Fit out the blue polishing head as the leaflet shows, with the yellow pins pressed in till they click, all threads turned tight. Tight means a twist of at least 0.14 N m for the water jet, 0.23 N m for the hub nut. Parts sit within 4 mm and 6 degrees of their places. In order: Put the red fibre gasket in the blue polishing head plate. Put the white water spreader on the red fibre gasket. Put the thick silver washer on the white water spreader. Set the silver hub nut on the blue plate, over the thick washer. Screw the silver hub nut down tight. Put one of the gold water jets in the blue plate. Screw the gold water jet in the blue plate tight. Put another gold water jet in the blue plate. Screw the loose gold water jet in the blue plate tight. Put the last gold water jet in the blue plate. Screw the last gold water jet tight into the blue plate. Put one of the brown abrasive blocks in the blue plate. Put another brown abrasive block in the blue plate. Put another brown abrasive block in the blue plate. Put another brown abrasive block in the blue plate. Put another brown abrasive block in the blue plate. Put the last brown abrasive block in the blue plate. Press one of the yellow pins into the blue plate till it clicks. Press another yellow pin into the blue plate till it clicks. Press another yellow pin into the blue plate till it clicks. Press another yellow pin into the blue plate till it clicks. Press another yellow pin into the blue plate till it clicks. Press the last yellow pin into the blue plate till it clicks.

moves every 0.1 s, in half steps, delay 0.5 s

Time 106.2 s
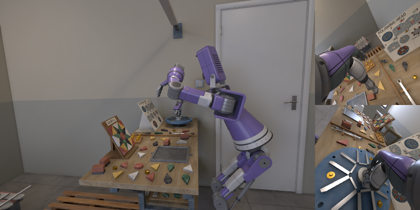C508 R545594700501600500423501436006t518531606i518561608m506543571r490540563e631540697 L514530614500600500598500479096t515512623i521394624m504394625r487393622e526517542

R501502498500584500500m500500497r500501497
R501502498500586500500
R501502498500594500500
R501502498500602500500t501509496m500501498r500501499
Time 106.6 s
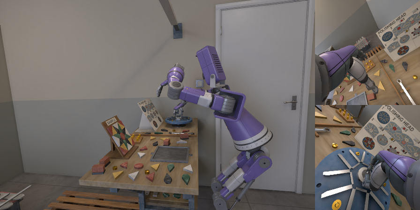C508 R545594700500600500400500500006t518532606i518561608m506543567r490541560e643537695 L514530614500600500598500479096t515512623i521394624m504394625r487393622e526517542

R501502498503606500500
R501502498501608498500
R501502498500610500500
R501502498501606498500e399524505
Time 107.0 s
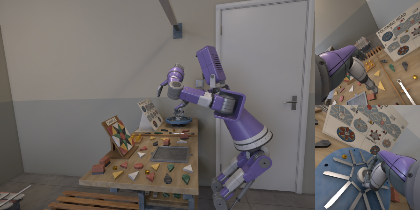C508 R546594700500600499419501559006t517532606i518561608m506543565r490541557e640537695 L514530614500600500598500479096t515512623i521394624m504394625r487393622e526517542

R500502497501578498500
R498502499501536498500
R500502500
hold
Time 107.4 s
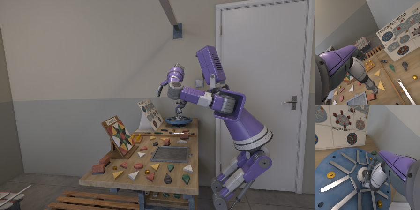C508 R546594700499600499483501599006t517532606i518561608m506544563r490542556e623542698 L514530614500600500598500479096t515512623i521394624m504394625r487393622e526517542

Rt501506497i502490495m500501500r500501499
Rt501503499i501495498
R500502500501498498500t500499500i499500500m500499500r500499500
Ri500501500m500499500r500499501
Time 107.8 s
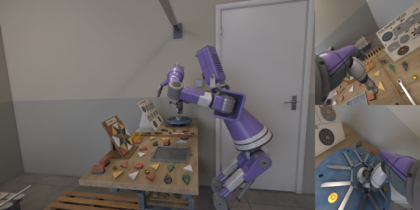C508 R546594700499600500519500598006t517532606i518561608m506544563r490542556e613544698 L514530614500600500598500479096t515512623i521394624m504394625r487393622e526517542

R500502500498496499500t500498500i500502500
R500500500498468499500t500497500i500503500
R500500503500426500500t499495501i499504500
R500500503499400502500t499497500i499504500m500500502r500499502
R500500503499390502500t500499500m500500506r500499505
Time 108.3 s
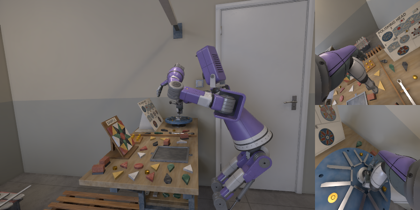C508 R546594700500600501518499598007t517531606i518562608m506544563r490542556e613544698 L514530614500600500598500479096t515512623i521394624m504394625r487393622e526517542

R499498502499390502500r500499505
R498498499499392502500m500500506r500499506e580482483
R498498499499398502500m500500505
R497498500500406503500m500500504r500500503
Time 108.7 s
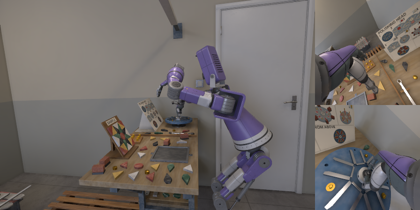C508 R546594700501600500475500597014t516526607i517566608m506544563r490542557e625541698 L514530614500600500598500479096t515512623i521394624m504394625r487393622e526517542

R499500502499412502500m500500503
R496498502499416502500r500500501
R496498502499416502500
R497500500499414502500
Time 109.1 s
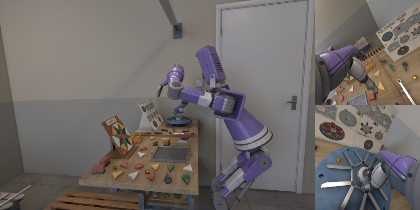C508 R546594700501600500414501552014t517526607i517568608m506544571r490540564e641537695 L514530614500600500598500479096t515512623i521394624m504394625r487393622e526517542

R498500499499406502500
R498500499499400502500
R497498498500396500500
R498500496500392500500
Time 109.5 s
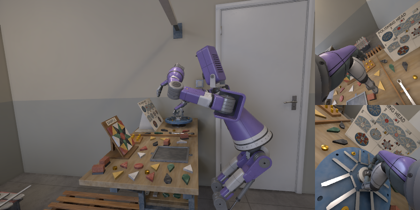C508 R545594700501600500400501492014t517527607i517568608m506544574r490540566e642537695 L514530614500600500598500479096t515512623i521394624m504394625r487393622e526517542

R498500496500390500500
R500500497500412500500
R501500498501452498500e455504498
hold
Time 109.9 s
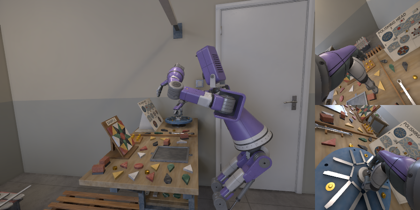C508 R545594700500600500429500430014t517527607i517568608m506544574r490540566e629540698 L514530614500600500598500479096t515512623i521394624m504394625r487393622e526517542

hold
hold
Rt501505500i501494500
R498500499500502500500
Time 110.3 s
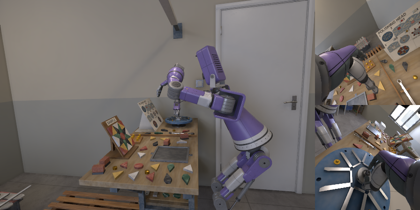C508 R545594699500600499481499402014t517527607i517568608m506544574r490540566e613543698 L514530614500600500598500479096t515512623i521394624m504394625r487393622e526517542

Ri501494500
R500500500500502500500t500497500i501494500
R500500500500502500500i501494499
R500500500500510500500t500503498i500496497m500500499
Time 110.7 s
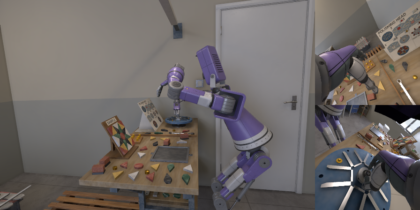C508 R545594699500600500482500402012t517528607i517566608m506544574r490540566e613543698 L514530614500600500598500479096t515512623i521394624m504394625r487393622e526517542

R500502503502544501500t501508497i501494495m500500497r500500497
R501502506500584500500t501512495i502491494
R502500504500602500500t501508496i502491495m500500497r500500497
R503500502500610500500t501509496i501489495m500500497r500500497
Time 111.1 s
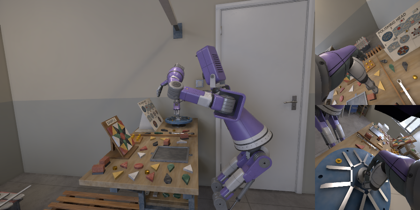C508 R545594699500600500480500402009t517528607i519560609m506544574r490540566e613543698 L514530613500600500598500479096t515512623i521394624m504394625r487393622e526517542

R503500502499604502500t502508496i501489494m500500497
R503500500499600502500m500500497r500500497e572482485
R503500500499594502500m500500497r500501497
R501500498499588502500
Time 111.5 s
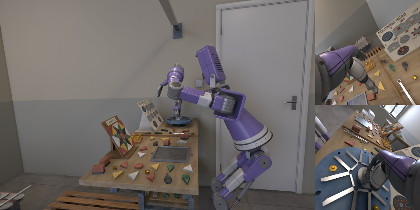C508 R545594700501600500436501423006t516531606i519560608m506544571r490540563e626541698 L514530614500600500598500479096t515512623i521394624m504394625r487393622e526517542

R502502497500586500500m500500497r500501498
R502502497500586500500e506502499
R502502497500586500500
R501502496500592500500m500501498r500501499
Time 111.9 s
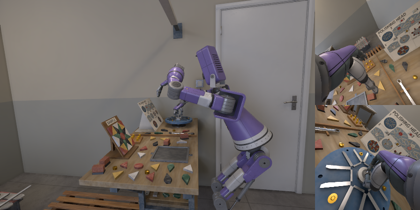C508 R545594700501600500401501484005t516532606i518560608m506544567r490541559e641537695 L514530614500600500598500479096t515512623i521394624m504394625r487393622e526517542

R500502497502600501500
R500502497502608501500
R500502497500610500500
R500500497501610498500
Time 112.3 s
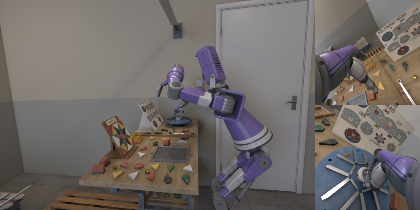C508 R546594700501600499411501545005t516532606i518560608m506544564r490542557e642536695 L514530614500600500598500479096t515512623i521394624m504394625r487393622e526517542

R500500497501610498500e392526504
R498500499503578500500
R498500499503534500500
hold
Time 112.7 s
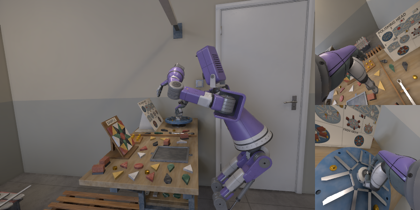C508 R546594700499600499464501593005t517532606i518560608m506545563r490543556e629540698 L514530614500600500598500479096t515512623i521394624m504394625r487393622e526517542

R497500500
Rt502507497i502490495
Rt501503498i501495498
Rt500499500i500501500
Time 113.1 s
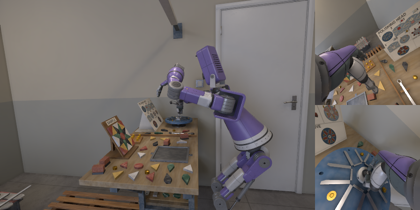C508 R546594700499600500518500598005t517532606i518560608m506545563r490543556e614544698 L514530613500600500598500479096t515512623i521394624m504394625r487393622e526517542

R497502500498498499500
R497502500498496499500t500498500i500502500
R500500500500468500500t500497500i500502500
R500500503500426500500t500496500i500504499
R500500503500400500500i499505499m500499505r500499504
R502500501500394500500i499503500m500499506r500498506
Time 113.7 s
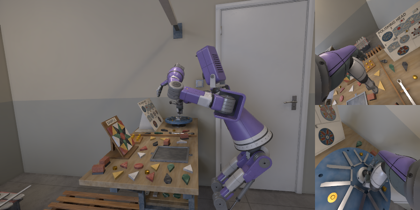C508 R546594700500600500518500598007t517531606i518561608m506545563r490543556e613544698 L514530614500600500598500479096t515512623i521394624m504394625r487393622e526517542

R500500500500390500500m500500506r500498507
R498498499499392502500m500500506r500499505
R497498500499398502500m500500505r500500503e558484484
R499498502499404502500m500500504r500500502
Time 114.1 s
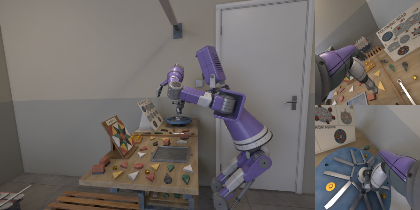C508 R546594700500600500475500597013t517527606i518566607m506544564r490542557e625541698 L514530614500600500598500479096t515512623i521394624m504394625r487393622e526517542

R498500503499412502500m500500502
R498500503498416503500
R497498500499416502500
R497498500499414502500
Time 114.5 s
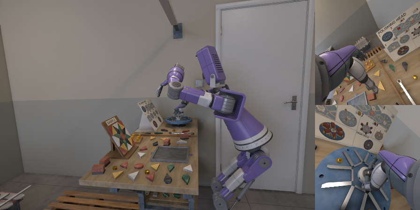C508 R546594700501600500414501552013t517527606i517567608m506544572r490540565e641536695 L514530614500600500598500479096t515512623i521394624m504394625r487393622e526517542

R498500499500408500500
R498500499500402500500
R498500496500394500500
R498500496500392500500
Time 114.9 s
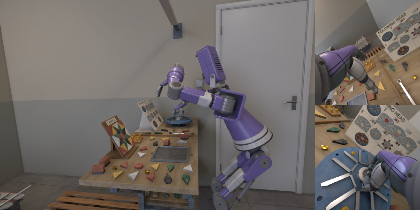C508 R545594700501600500400501492013t517527606i517567608m506544574r490540566e642536695 L514530614500600500598500479096t515512623i521394624m504394625r487393622e526517542

R498500496500388500500
R500500497500410500500e414512501
R501500498500452500500
hold
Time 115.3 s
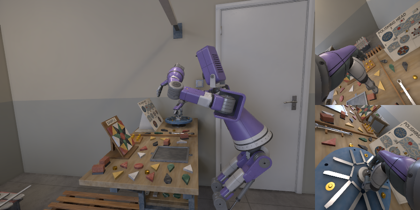C508 R545594700501600500428500430013t517527606i517567608m506544574r490540566e629540698 L514530614500600500598500479096t515512623i521394624m504394625r487393622e526517542

R503502500501498498500
hold
Rt501505500i501495500
hold
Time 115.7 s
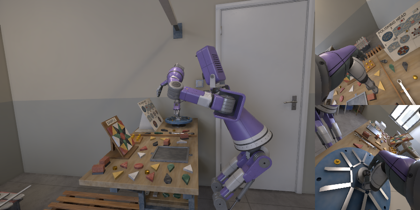C508 R545594699499600499481499402013t517527606i517567608m506544574r490540566e613543698 L514530614500600500598500479096t515512623i521394624m504394625r487393622e526517542

R500500500500502500500i501495500
Rt500498500i500495500
R500500500500502500500t500497500i500495500
Rt500499499i500499499
